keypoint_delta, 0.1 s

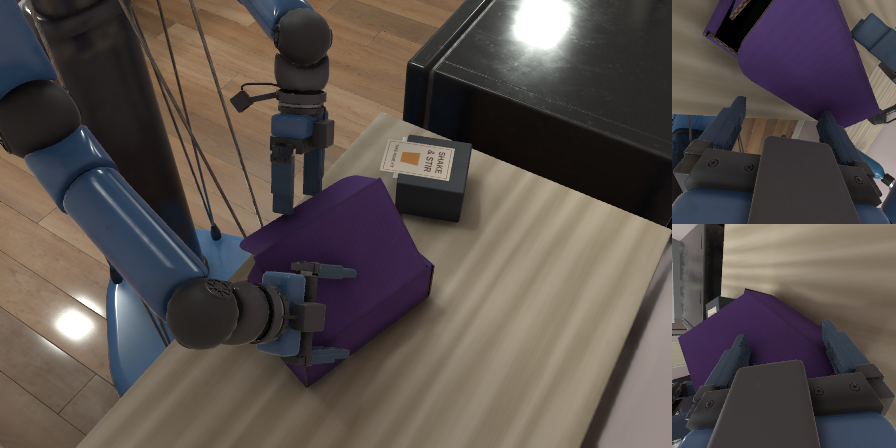R -11 744 464, 64 65 41, -10 60 -80, 94. L -69 715 645, -6 85 -53, -35 -51 -78, 94. Base. Camera 857, -2 77 64, 100 2 0

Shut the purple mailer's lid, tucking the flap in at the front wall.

R501501500497501503500501502 L503509496504501499501501500 B500500500
